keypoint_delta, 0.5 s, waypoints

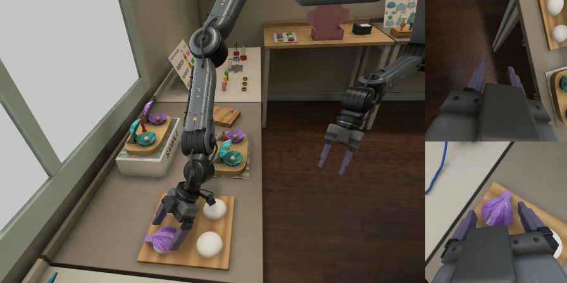R -185 636 426, -53 75 -39, -58 1 82, 94. L 317 551 569, -36 81 -46, -85 -9 52, 49. Base. Camera 690, -5 60 80, 100 8 0

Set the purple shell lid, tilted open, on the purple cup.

R496511497490501516512500485 L500500500 B500500500
